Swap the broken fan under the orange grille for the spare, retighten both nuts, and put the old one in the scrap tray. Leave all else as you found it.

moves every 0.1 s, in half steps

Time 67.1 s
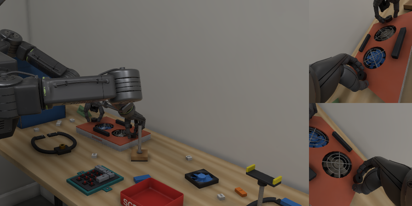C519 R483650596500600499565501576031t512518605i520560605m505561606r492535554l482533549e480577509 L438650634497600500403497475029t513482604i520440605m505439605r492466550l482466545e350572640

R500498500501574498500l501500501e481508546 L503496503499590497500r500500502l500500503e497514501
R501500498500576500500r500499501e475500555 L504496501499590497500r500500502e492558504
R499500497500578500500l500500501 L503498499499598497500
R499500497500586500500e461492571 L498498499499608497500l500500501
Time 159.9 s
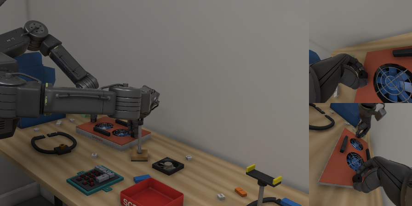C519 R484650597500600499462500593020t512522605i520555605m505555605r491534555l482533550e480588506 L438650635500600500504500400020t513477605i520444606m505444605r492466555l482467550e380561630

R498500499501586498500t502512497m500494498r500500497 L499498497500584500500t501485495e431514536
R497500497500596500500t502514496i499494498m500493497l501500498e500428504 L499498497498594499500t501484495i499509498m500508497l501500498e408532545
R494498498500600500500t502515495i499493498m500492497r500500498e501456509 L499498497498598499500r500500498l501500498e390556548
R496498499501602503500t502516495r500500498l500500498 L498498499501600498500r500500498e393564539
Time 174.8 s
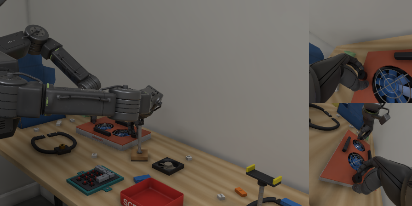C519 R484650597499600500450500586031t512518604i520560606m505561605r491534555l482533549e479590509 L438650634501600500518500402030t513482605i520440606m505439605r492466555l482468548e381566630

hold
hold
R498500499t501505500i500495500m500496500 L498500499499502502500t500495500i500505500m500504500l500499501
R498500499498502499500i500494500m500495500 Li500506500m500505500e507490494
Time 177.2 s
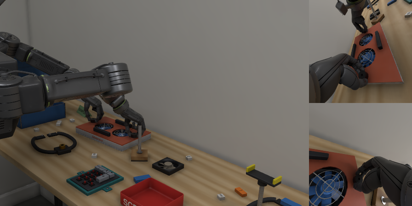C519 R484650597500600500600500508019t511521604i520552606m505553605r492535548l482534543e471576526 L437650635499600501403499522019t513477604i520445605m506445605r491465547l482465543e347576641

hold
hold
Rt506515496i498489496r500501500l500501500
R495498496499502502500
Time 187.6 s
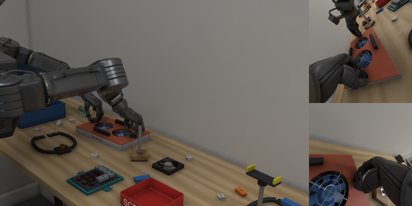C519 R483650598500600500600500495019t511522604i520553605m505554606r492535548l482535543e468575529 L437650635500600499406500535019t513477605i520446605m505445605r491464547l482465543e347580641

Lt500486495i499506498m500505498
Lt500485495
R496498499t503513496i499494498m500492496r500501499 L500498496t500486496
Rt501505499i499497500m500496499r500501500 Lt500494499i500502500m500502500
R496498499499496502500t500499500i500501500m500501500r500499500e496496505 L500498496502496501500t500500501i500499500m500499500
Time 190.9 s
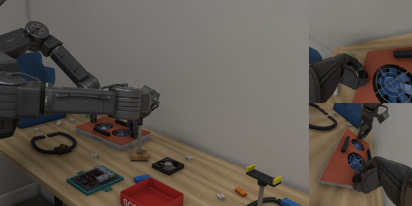C519 R483650597500600500458500591020t512521604i520553606m506554605r492534555l482533550e480589508 L438650635500600500509500400019t513475604i520444605m505444605r492466553l482467548e382562629

R499500497498568499500t502517495i498491497m499493497 L499498497500568500500l501499498
R499498497501586498500l501500498e508440490 L499498497500584500500r500500498e434512535
R499498497500596500500t502515496r500500498l501500498e503436499 L499498497498594499500r500500498l500500498e410536545
R497498497502600501500r500500498e501468503 L499498497498600499500r500500498l500500498e392556549
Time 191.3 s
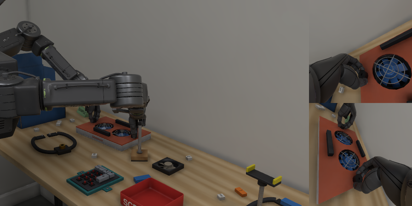C519 R483650597501600499505501600019t512522604i520553606m505554605r492534552l483533547e481580505 L438650635499600500462499408018t513475604i520444605m505444605r492466551l482466546e372563634

R496498499502604501500r500500498l500500498 L498498499499602497500e388566541
R498498499503612499500 L498498499501608498500r500500498l500500498e390562531
R498498499503622499500i499491497r500500498l500500498 L498498499501616498500e408542519
R498498499503622499500 L498498499501616498500e430520510
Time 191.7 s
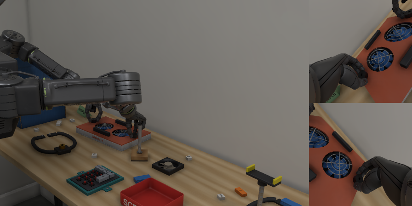C519 R483650597500600499565501576019t511523604i520553605m504554605r492534550l482533545e480579508 L437651635499600500414498450018t513475604i520444605m505444605r492466549l482466544e353572640

R498498499501616498500 L497498497499610497500r500499499l500499499
R498498499500606500500m500492497r500501498l500501499e460500577 L499498497499602497500e492482499
R496498499498598499500e454486583 L500498500501594498500e500504500
R497498497498592499500e446470587 L502496501503590497500e497546503
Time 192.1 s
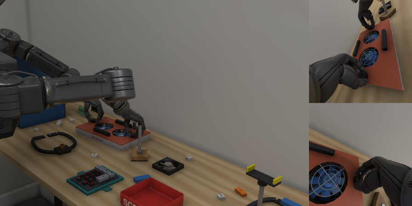C519 R484650597500600500597500525019t511522604i520553605m504554605r492535548l482534544e475579519 L437651635499600500400499506018t513476605i520444605m505444605r492465548l482465543e349571640

R496498499498582499500e445472578 L501496498501578498500m500506498r500499499e495570502
R496498499498556499500t504515496r500501499l500501499 L501496498499554497500
hold
hold
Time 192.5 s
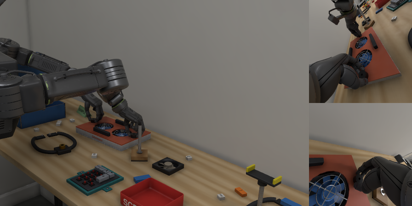C519 R484650597501600500600499495019t511523604i520553605m504554605r492535547l482535543e468576529 L437650636500600500406500535019t513476605i520445605m505445605r492465547l482465543e347580641

hold
hold
Rt503510497i499494498m500495498e494494504 L500498494t500490497i499504499m500503499
R497498497501494503500t501502500i500499500m500499500 L501498492500494500500t500498500i500501500m500501500
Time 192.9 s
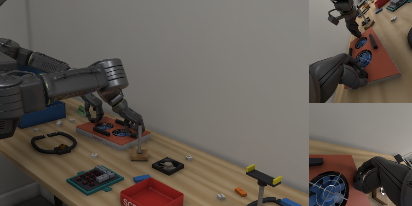C519 R484650597501600500600499494019t511522604i520553605m504554605r492536547l482535543e468575529 L437651635500600500406500535019t513477605i520445605m505444605r492465547l482465543e347580641

R497498497501472503500t500499500i500501500m500501500 L500498494502472501500t500501500i500499500m500499500
R497498497499446502500t500498500i500501500m500501500e522480470 L500498494502446501500t501501500i500498500m500498500
R497498497500422500500t500498500i500502500m500502500 L498498493499422502500t501501500i500497500m500498500
R497498497500408500500t500497500i500502500m500502500e544502435 L498498493500410500500t501502500i500497500m500497500e485516499
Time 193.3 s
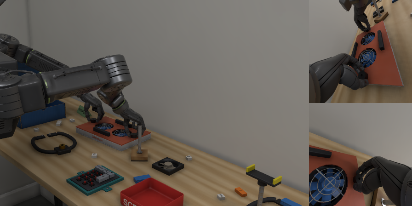C519 R483650597500600499598500520023t511520604i520555606m504557605r492536547l482535543e471572525 L438650635499600500401499511023t513479605i520443605m505443605r492465547l482465543e347576641

R497500497501398503500t500496500i500506500m500504500r500500501l500500501 L498498495500400500500t501503500i500497500m500497500
R499500497499386502500t501498500m501503500r500498503l500500503 L500498500501386498500t500503500
R501498496502380501500r500499505l500499503 L502496501503380497500
R501498496502378501500r500499503l501498504 L503496499503380497500e564516494
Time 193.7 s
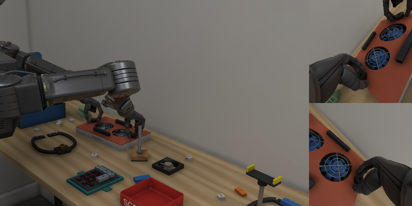C519 R483651597500600498567501574031t512518604i520561606m505560605r492534550l482535545e478573513 L437651635499600499413498451029t514482605i520440605m505439605r492465547l482465543e347583641

R500498494501384503500r500500502l500499503 L503496499503384499500r500500501l500500502e580504492
R503496497502392501500r500500502 L503496499503392499500r500501505l500501503e592482488
R504496501504400501500i499500500e512562473 L501498498502400501500l501502503e599462481
R503496503504400501500r500500502l500500501e509606476 L500500496501402503500t499500499r500501503l500501504e620424470
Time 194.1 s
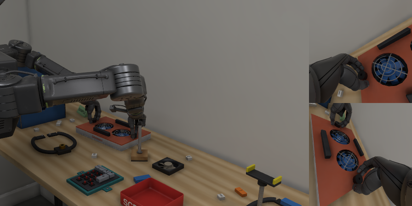C519 R483650598500600498501502600031t512518604i520561606m505560605r492534553l481534548e481574507 L438651635501600499466499406029t514482605i520440605m505440605r492466552l482467546e360582639

R501498498501390503500r500500503l501499502 L499500497501392503500r500500502e637396449
R500498494504394501500 L497496501503396503500l500500503e630400438
R498498495506426502500 L497492503504426501500i500499500r500500502
R494498498504462501500
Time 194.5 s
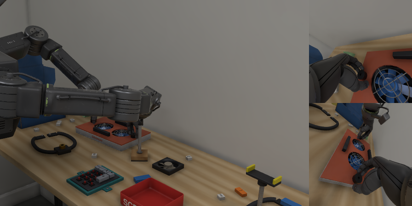C519 R484650597500600500452500588031t512518604i519561606m505560605r492534556l482533550e479590508 L438651635500600500515500401029t513482604i520440605m505439605r492466553l482467549e380567631

Lr500500502e517492489
hold
hold
Lr500501501
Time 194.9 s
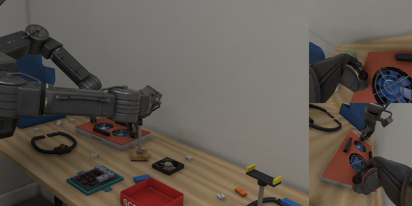C519 R483650597499600500447500585031t512518604i519561606m505560605r492534556l482533550e479591509 L438650635500600500520500402030t513482604i520439605m505440605r492466555l482467550e381565630

Rt501504501i500495500m500495500 Lt500497500i500504500m500504500
R498500499501504498500i500494500 L496500499499502502500t500496500e506494496
Rt501505500i500494500m500494500 L496500499499504502500i500504500m500504500e507488494
R499500497501506498500i500494500m500494500 L499500497500506500500t500497500i500504500m500499500e510484491
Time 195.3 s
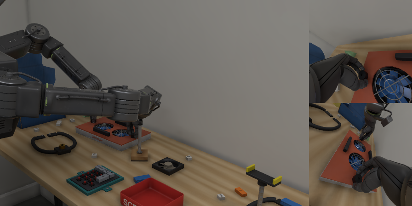C519 R483650597500600500449500586022t512520605i519555606m505555606r492534556l482533550e479590508 L438650635499600500519500402023t513478604i520443605m505442605r492467556l482467550e382564629

R499500497500506500500t500501500i500494500m500494500 L499500497500506500500t500497500i500502500e507486492
R499498497500508500500t500504499i500498499m500499499 L499498497500508500500i499499500
R499498497500516500500t501510497i500496498m500496497r500500499l500500499 L499498497500514500500t500497500
R499498497500532500500t502517495i499494497m500494496r500500497l500500498 L499498497500532500500t500498500i499503500m500502500r500500499
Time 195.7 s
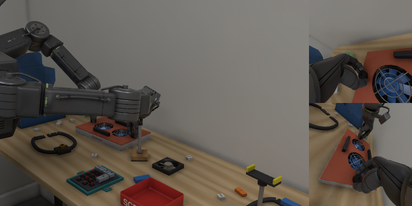C519 R483651597500600500455500589020t512521604i520554605m505554605r492534555l482533550e480590507 L438650635500600500513500401022t513476604i520442605m505441605r492467556l482467550e382562629

R499498497500554500500t502518495i499492498m500492497 L498498499500554500500t500495499i500506499m500504499r500500498l500500499
R498498499500576500500t502516496l501500498 L496498499498576499500r500500497l501500498e447500527
R497498497500590500500m499492497r500500498l501500498 L496500499498588499500t500494498i500506498e423520540
R497498497500598500500i498492497r500500498e502438505 L499500497498596499500t500492498m500503499r500500497l501500498e401544548
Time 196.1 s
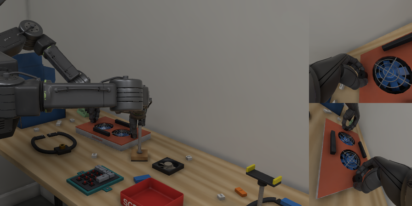C519 R483651597501600499497501600019t512523604i521554606m505554605r492534552l483533547e482582504 L438650635499600499470499405020t513476604i520444605m505442605r492467553l483467548e374562633

R494498498500602500500r500500498l500500498 L499500497501600498500t500490497i499507498m500504498l500500498e391562547
R496498499502608501500 L499498497501604498500t500489497m500505499r500500498e387568539
R498498499503616499500t504515496r500500498l500500498 L498498499501612498500t500488496i499507498m500506498r500500498l500500498e391554528
R500498500503622499500 L497498501499618497500t501487496r500500498e415536515
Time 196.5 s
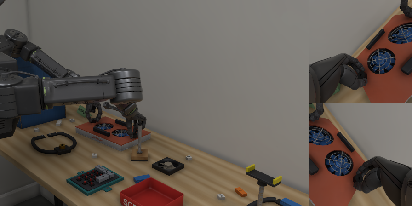C519 R483651597500600499549501587019t511523604i520554605m505554605r492534550l482533545e481577507 L438651634499600500425499434018t513475604i520445605m505443605r492467551l482467546e356572640

R498498499501620498500 L497498501499616497500t501486496i499507499m500507498r500500498l500499498
R498498499501612498500r499501498l500501499e466518573 L498498499499608497500
R498498499500604500500e461504575 L500498500501598498500e494488500
R498498499500596500500e453486581 L502496501501590498500t501487496r499499499l500499499e495528502
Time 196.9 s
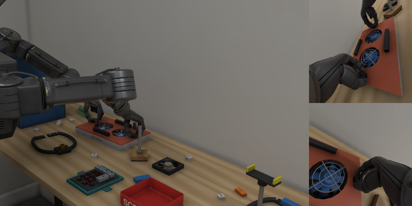C519 R483651597500600500592500539019t512522604i520554605m505554605r492534548l482534544e476579517 L437651634498600500400498493018t513475604i521446605m505443605r492467549l482466544e349570640

R496498499500592500500e445472584 L504496501501586498500e490566505
R496498499498572499500r500501499l500501499 L503498499499570497500
R496498499498544499500e467488543 L500498496499544497500
Lt500485495m501505498r500499499
